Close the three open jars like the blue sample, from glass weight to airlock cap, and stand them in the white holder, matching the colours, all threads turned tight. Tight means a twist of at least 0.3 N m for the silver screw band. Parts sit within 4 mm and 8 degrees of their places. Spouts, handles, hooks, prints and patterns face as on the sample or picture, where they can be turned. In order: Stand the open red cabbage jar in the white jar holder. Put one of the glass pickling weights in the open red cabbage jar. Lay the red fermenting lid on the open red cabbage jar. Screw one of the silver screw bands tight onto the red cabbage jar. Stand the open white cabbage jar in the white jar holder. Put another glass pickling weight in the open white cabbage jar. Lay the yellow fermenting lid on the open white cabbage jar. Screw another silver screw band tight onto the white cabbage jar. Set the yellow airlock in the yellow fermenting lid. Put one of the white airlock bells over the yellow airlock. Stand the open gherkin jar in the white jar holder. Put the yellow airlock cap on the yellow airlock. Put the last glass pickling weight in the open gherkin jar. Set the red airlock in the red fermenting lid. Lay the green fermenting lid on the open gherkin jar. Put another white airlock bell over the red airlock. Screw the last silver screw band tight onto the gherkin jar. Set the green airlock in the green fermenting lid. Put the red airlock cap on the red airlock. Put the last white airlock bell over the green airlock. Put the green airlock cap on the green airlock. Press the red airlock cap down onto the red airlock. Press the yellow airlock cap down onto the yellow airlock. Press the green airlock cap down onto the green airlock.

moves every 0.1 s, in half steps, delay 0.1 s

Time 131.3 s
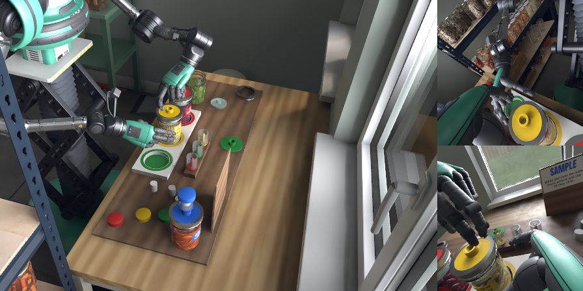C541 R463717514540557572587500451096t515491624i523602625m507602625r490540566l479539559e342679470 L475695527500600501566499575075t515496624i524409626m506405625r490460566l478461560e445667606

L566514483497424499500t500492500i500511500m500512500
L566524481497420499500t500492500i500511500m500512500
L564528482497418499500i500505500m500505500
L559536481499418498500i500503500m500505500
L556544483499418498500t500499500i500502500m500501500
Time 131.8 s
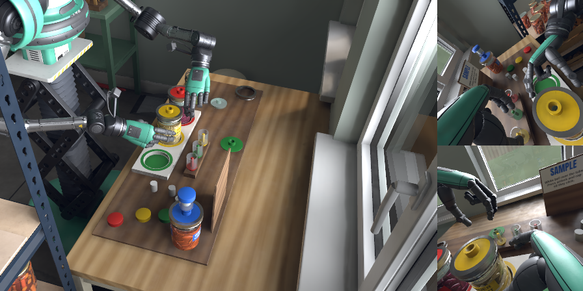C541 R463717514540557572587500451096t515491624i523602625m507602625r490540566l479539559e342679470 L492699523500600500505500600047t515484624i524423626m506421625r490460566l478461560e446667611

L546550485499424498500t501490499i499507499m500507499r500500499l501500499
L533554490499434498500t500499500i500501500m500501500r500500501l501500500
L519548494499454498500r500500501
L507538497499474498500
hold
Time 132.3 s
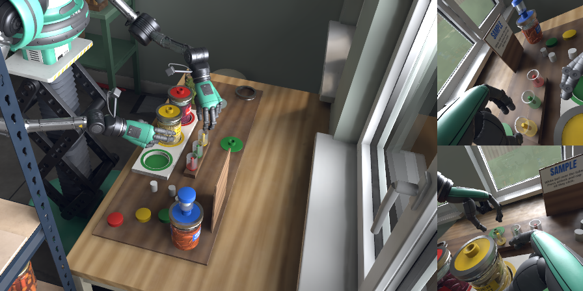C541 R463717514540557572587500451096t515491624i523602625m507602625r490540566l479539559e342679470 L501711520500600500452500588042t515481624i524425625m506424625r490460566l479461560e441672609

L500508500i500499500
hold
hold
L500506500
L500512500500498500500
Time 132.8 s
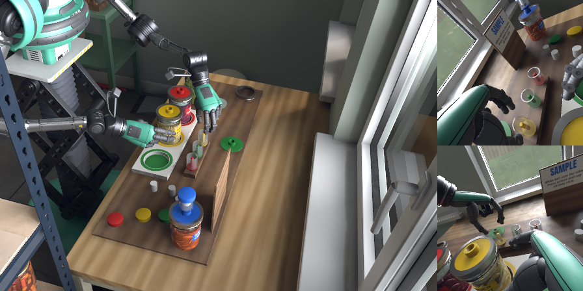C541 R463717514540557572587500451096t515491624i523602625m507602625r490540566l479539559e342679470 L501713520500600500450500587043t515482624i524424625m506424625r490460566l479461560e440673609

L500526500
L500534500
L500540500
L500536500
L499528498
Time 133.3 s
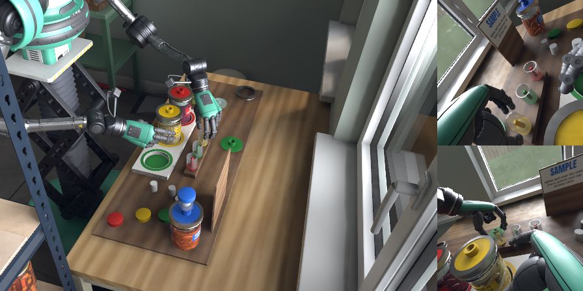C541 R463717514540557572587500451096t515491624i523602625m507602625r490540566l479539559e342679470 L501721520500600500450500586044t515482624i524424625m506424625r490460566l479461560e439674608

L500518500
L500508500
hold
hold
R501490493498500501500t500504500i500496500m500497500 Lt500497500i500503500m500503500
R506478482494500502500t500510500i500491500m500491500 Lt500492500i500509500m500508500
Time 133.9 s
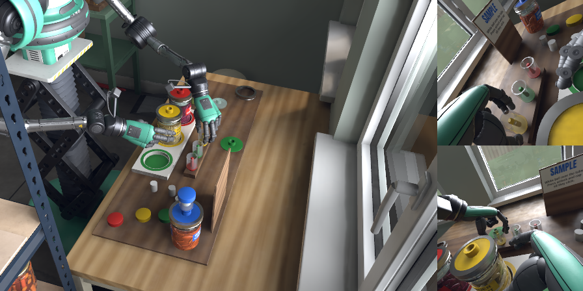C541 R463717514540557572587500451096t515491624i523602625m507602625r490540566l479539559e342679470 L501724520500600500450500586044t515482624i524424625m506424625r490460566l479461560e438675607

R515474459486500508500t500513500i500488500m500487500 Lt500488500i500512500m500512500
R525478435477500512500t500512500i500488500m500488500 Lt500492500i500505500m500508500
R532486421469500515500t500513500i500488500m500488500 L500500500t501493498i499503498m500502498r500500499l500500499
R531496419466500517500t500514500i500488500m500488500 Lt502480494i498508497m500506496r500500497l500500498
R532502421464500517500t500512500i500488500m500488500 Lt503470489i498514496m500512494l500500497
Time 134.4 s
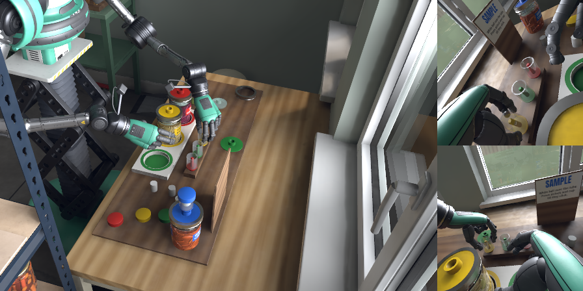C541 R467713504536567565587500451067t515506624i523587625m507588625r490540566l479539559e347676462 L501724520500600500450500586031t515477625i524432626m506431626r490460566l479461560e438675607

R532504421462500518500t500510500i500489500m500488500 L500498500i498514496r500500497
R533504423462502518500t500507500i500495500m500495500 L500486500t503471490i498516496m499515495r500500497l501499497
R530506422462502518500t500502500i500496500m500495500e552484478 L500468500r500500497
R531508424464502517500t500503500e553484482 L498438501t502479494i499513497m500512497r500500497l501499498
R530510422462502518500t500506499i500496499m500496499r500500499 L496412502t501480494i499511497m500511497r500500497l500500498
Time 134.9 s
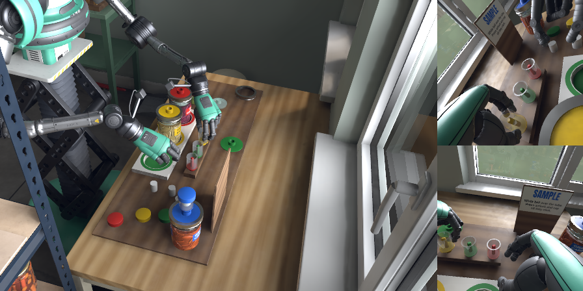C541 R475715481522590536587498451034t515522624i523571625m507572625r490540566l479539559e360672455 L501722520500600500449500586028t515474624i524432625m505431625r490460561l479460555e438674608

R531512424462502518500t500501500i500499500m500499500r499500500 L488392503t502478493i498512496m500511496l500500498e527476517
R531516426464502517500r499500500 L478386505t502475492i498513496m500513495r500499497l500500498e528474519
R530524428468502516500m500501501r500500501 L463388509t503472490i498515495m500514494l500499498
R526530434471502514500t500499500 L445398515t503471489m500515494
R517532454480500509500 L422420520r499499499l500499499
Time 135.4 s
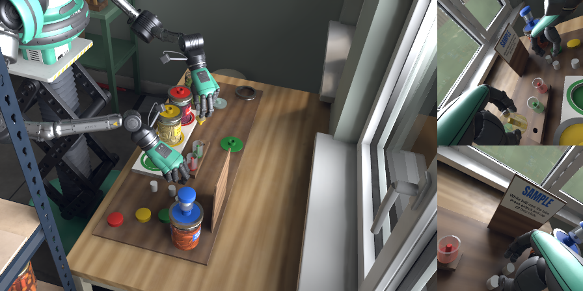C541 R482719460508600506587497451031t515524624i523569625m507569625r490540566l479539559e373670454 L497696521501600500449501586028t515474624i525432625m506431625r490459557l479460552e443670612

R509528475489500505500 L404444525t503471490i497515496
R502518490 L401472527
L410494523r500498499
L437514516
L466522508
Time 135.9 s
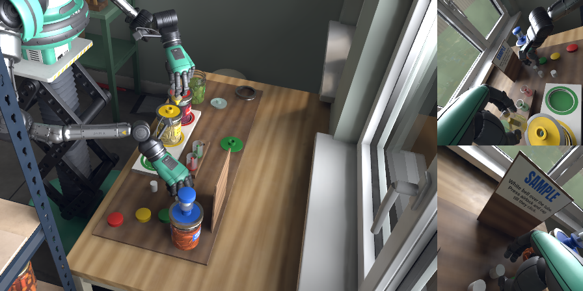C541 R484725452503600497587496451031t515523624i523569625m507570626r490540567l479539560e377670456 L477683526501600499449501586028t515474624i525432625m506431625r490458556l478459551e439673620

L488518503
L496508500501502502500
hold
hold
R500504500 L500506500
